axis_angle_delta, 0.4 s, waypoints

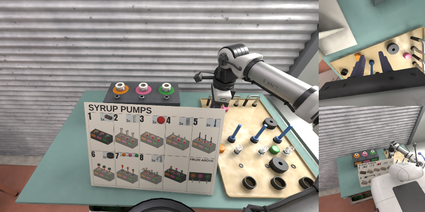R 668 -204 148, 0 -1 -100, 99 -15 0, 38. Base. Camera 252 2 566, 72 1 -69, 2 -100 0

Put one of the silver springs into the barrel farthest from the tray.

position: -8.6 -9.1 -3.3; rotation: 0.04 0.00 -1.00 4.7
base: 0.0 0.0 0.0
